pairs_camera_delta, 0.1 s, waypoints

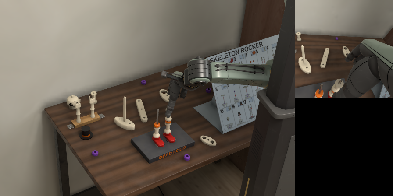R 80 13 1735, -31 75 58, 8 -59 81, 77, tips 20 -10 148, 20 120 150, 8 52 90, -13 48 79. Base. Camera 1216, 3 -80 -60

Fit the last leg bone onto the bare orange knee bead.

position x=-59 y=-63 z=+15 rotation rx=-1.7 ry=-7.9 rz=-10.0 grip=-23 thumb thumb_x=+0 thumb_y=+17 thumb_z=+0 index index_x=+0 index_y=-17 index_z=+0 middle middle_x=+0 middle_y=+0 middle_z=+0 ring ring_x=+0 ring_y=+0 ring_z=-1 | base forward=+0 left=+0 turn_left=+0.0
